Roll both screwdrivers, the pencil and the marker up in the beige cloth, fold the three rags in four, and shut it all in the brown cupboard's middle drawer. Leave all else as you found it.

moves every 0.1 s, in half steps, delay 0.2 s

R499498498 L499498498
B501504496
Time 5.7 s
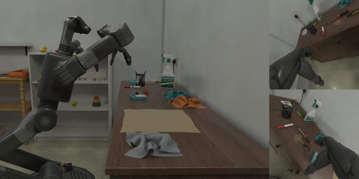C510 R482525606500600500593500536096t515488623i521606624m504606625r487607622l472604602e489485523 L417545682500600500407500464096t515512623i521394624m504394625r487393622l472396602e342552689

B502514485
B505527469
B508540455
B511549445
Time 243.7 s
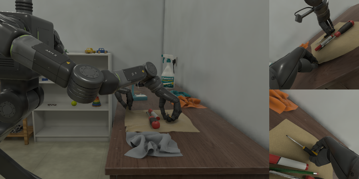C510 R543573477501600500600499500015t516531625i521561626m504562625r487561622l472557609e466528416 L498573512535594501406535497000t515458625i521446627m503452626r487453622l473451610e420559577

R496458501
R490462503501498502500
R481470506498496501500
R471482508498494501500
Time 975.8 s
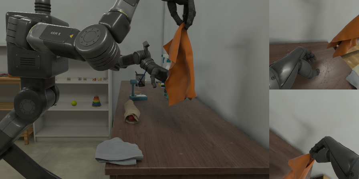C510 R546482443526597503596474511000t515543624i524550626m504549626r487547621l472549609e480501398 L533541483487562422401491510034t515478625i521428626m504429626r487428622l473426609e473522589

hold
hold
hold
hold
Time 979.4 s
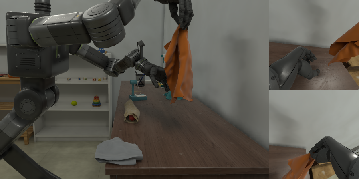C510 R547482443522597487583474451000t515543624i525550626m504548625r487547621l472549609e483481402 L535539476511559420401498485034t515478625i521428626m504429626r487428622l473426609e473530580

R499496502500522500500e495448510 L498496492497492497500
R499498502500522500500e493446510 L498496492499492496500
R499494502500522500500e494446516 L498494492499490498500
R497500503500522500500e495452518 L498500492499490498500
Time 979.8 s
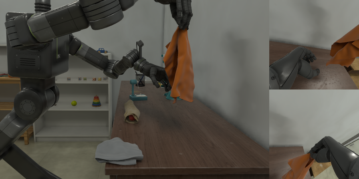C510 R547482443520597484574474438000t516543624i525551626m504548625r487547621l472549609e481471403 L535538474517558420402499479034t515478625i521428626m504429626r487428622l473426609e472532577

R499496502500520500500e495456520 L500496492499492498500
R499496502500518500500e495462518 L498496494499494498500
R499496502500514500500 L499496496499494498500
L498496499
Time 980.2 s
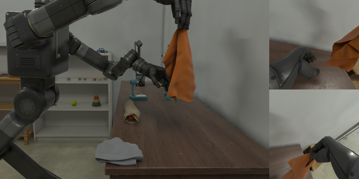C510 R547482443517597481565474428000t516543624i525551626m504548625r487547621l472549609e480462407 L536538472522558421404500473034t515478625i521428626m504429626r487428622l473426609e472534574

R496498501500504500500
Re499494502
hold
hold
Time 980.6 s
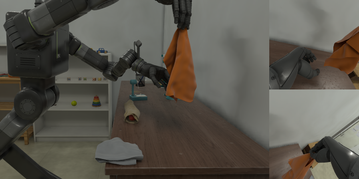C510 R546482443516597481562475426000t516543624i525551626m504548625r487547621l472549609e480461408 L536538472524557422404501472034t515478625i521428626m504429626r487428622l473426609e472535573

hold
hold
hold
hold
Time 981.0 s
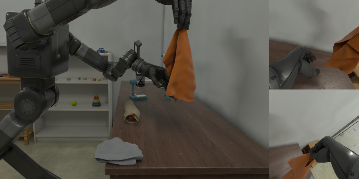C510 R546482443516597480562475426000t516543624i525551626m504548625r487547621l472549609e480460408 L536538472524557422404501472034t515478625i521428626m504429626r487428622l473426609e472535573

hold
hold
hold
L498498501
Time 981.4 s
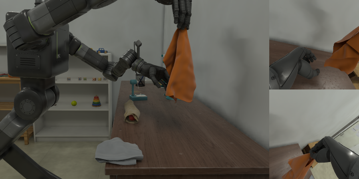C510 R546482443516597480562475426000t516543624i525551626m504548625r487547621l472549609e480460408 L536538472524557422404501472034t515478625i521428626m504429626r487428622l473426609e472535573

hold
hold
hold
hold
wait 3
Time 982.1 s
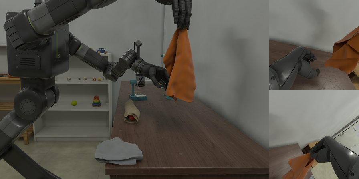C510 R546482443516597480562475426000t516543624i525551626m504548625r487547621l472549609e480460408 L536538472524557422404501472034t515478625i521428626m504429626r487428622l473426609e472535573

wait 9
L499498498
L503498495
L505500488500502500500
L510500483500504500500
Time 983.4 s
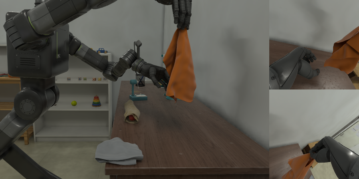C510 R546482443516597480562475426000t516543624i525551626m504548625r487547621l472549609e480460408 L536538471524557422404501472034t515478625i521428626m504429626r487428622l473426609e473535572

L512502478500506500500
L514502477500506500500
L513504473498506501500
L515504473
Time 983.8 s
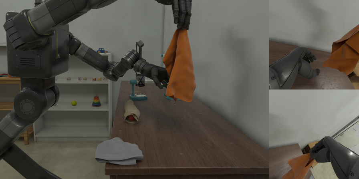C510 R546482443516597480562475426000t516543624i525551626m504548625r487547621l472549609e480460408 L538539467521557421403500475034t515478625i521428626m504429626r487428622l473426609e474534569

L515504473500506500500e512488478
L516504475e513484480
L512506476500504500500e509490479
L509510474
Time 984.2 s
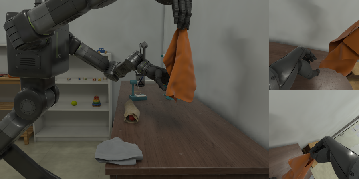C510 R546482443516597480562475426000t516543624i525551626m504548625r487547621l472549609e480460408 L542540462518557420402500478034t515478625i521428626m504429626r487428622l473426609e476532565

L505514476
L505516474
L503516474500500500500
L504516476
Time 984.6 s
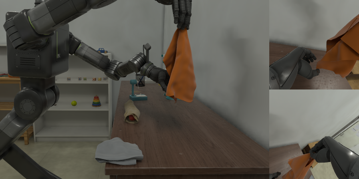C510 R546482443516597480562475426000t516543624i525551626m504548625r487547621l472549609e480460408 L543542457517557420402500479034t515478625i521428626m504429626r487428622l473426609e477533559

L502514479
L501512481
L501508487
L500504492
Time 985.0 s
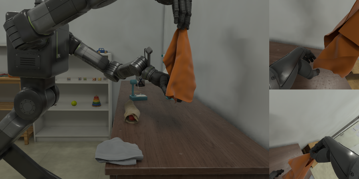C510 R546482443516597480562475426000t516543624i525551626m504548625r487547621l472549609e480460408 L544546452517557420402500479034t515478625i521428626m504429626r487428622l473426609e476534555

hold
hold
hold
L499496502t500495500i500504500m500504500r500503500l500502500
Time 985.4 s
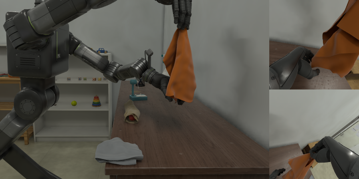C510 R546482443516597480562475426000t516543624i525551626m504548625r487547621l472549609e480460408 L545547450517557420402500479034t515478625i521428626m504429626r487428622l473426609e476534553

L499494502t500493500i500506500m500506500r500505500l500505500
L499492504i500506500r500505500
L497492505t500494500i500506500m500506500r500505500l500505500
Lt500495500i500506500m500506500r500505500l500505500
Lt500496500i500506500m500506500r500505500l500505500
